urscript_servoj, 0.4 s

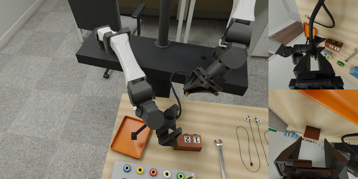R joints 39 66 43 35 47 -55, 485 164 45, -10 80 -59, -96 -24 -16, 75. L joints 4 -15 129 27 62 32, 356 175 184, 52 -52 -68, -10 75 -65, 21. Camera 854 154 754, -60 -23 -77, -31 95 -4
servoj([0.6866, 1.1587, 0.7521, 0.6068, 0.8217, -0.9600]) # right
rq_move(0) # right
servoj([0.0783, -0.2670, 2.2471, 0.4744, 1.0737, 0.5655]) # left
rq_move(185) # left

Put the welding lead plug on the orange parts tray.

servoj([0.6020, 0.8631, 1.1119, 0.5698, 0.7891, -1.0235]) # right
servoj([0.0970, -0.2563, 2.2239, 0.4825, 1.0966, 0.5662]) # left
rq_move(219) # left
